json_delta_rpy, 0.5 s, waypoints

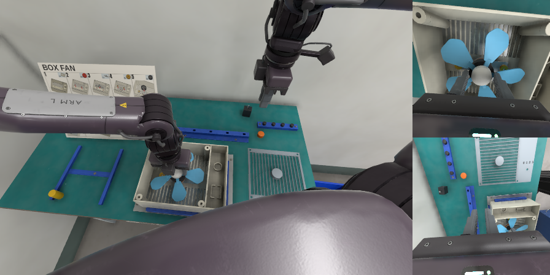R 399 -285 294, 0 0 -100, -91 41 0, 15. L 361 3 94, 0 0 -100, -42 -91 0, 51. Base. Camera 121 -24 651, 51 -17 -85, -32 -95 0

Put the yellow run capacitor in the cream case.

{"right": {"position": {"x": -0.1, "y": -0.5, "z": -0.2}}, "left": {"position": {"x": 5.6, "y": 33.9, "z": 37.5}, "rotation": {"roll": -0.3, "pitch": -1.1, "yaw": -1.5}}, "base": {"forward": 0.0, "left": -0.1, "turn_left": 0.0}}
